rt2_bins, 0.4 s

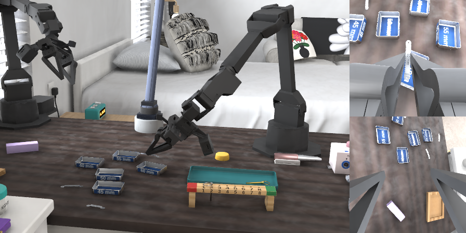R 313 -146 945, 34 46 -82, 92 0 39, 66. L 376 127 780, 11 -67 -73, -99 -17 0, 7. Camera 1508 486 1203, -93 -24 -26, -26 97 2

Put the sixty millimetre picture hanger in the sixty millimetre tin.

0 128 128 128 128 128 128 0 123 131 117 135 129 128 245
